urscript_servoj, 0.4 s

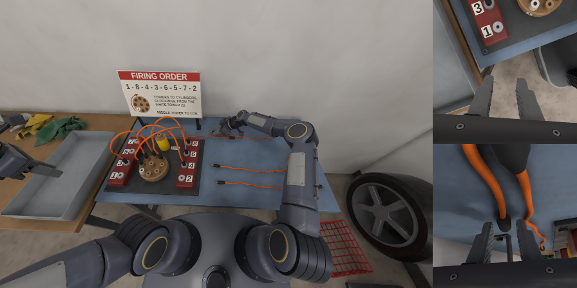R joints 9 75 32 58 -10 39 108, 660 38 24, 18 69 -70, -97 26 1, 28. L joints -20 -28 -47 95 -29 88 -57, 218 499 312, 18 -9 -98, -43 -90 0, 28. Torso joints 495. Base. Head 3 53. Camera 47 5 700, 60 3 -80, 5 -100 0
servoj([0.1509, 1.3122, 0.5570, 1.0187, -0.1702, 0.6739, 1.8788]) # right
rq_move(189) # right
servoj([-0.3494, -0.4944, -0.8130, 1.6527, -0.5023, 1.5353, -0.9904]) # left
rq_move(190) # left
set_torso([0.495])
set_base([0.000, 0.000, 0.0000])
set_head([0.0487, 0.9208])

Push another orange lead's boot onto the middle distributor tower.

servoj([0.1460, 1.3305, 0.5533, 1.0052, -0.1705, 0.6685, 1.8726]) # right
rq_move(254) # right
